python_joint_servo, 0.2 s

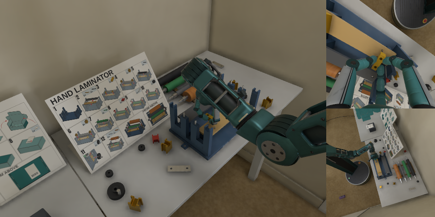R joints -47 25 86 -45 -104 -106, 439 260 135, 4 -4 -100, -75 66 -5, 14, tips 0 -19 153, 12 7 150, -12 7 150. Torso joints 738. Base. Camera -144 334 695, 74 11 -66, 9 -99 -7
arm.servo_j([-0.815, 0.438, 1.508, -0.782, -1.822, -1.854])
arm.gripper.move(0.014)
arm.move_thumb(0.000, -0.019, 0.153)
arm.move_index(0.012, 0.007, 0.150)
arm.move_middle(-0.012, 0.007, 0.150)
torso.move(0.738)
base.move(0.000, 0.000, 0.000)

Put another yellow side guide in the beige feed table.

arm.servo_j([-0.813, 0.427, 1.480, -0.790, -1.808, -1.813])
arm.gripper.move(0.000)
arm.move_thumb(0.000, -0.007, 0.148)
arm.move_index(0.006, 0.003, 0.147)
arm.move_middle(-0.004, 0.003, 0.146)
base.move(0.000, 0.000, 0.001)
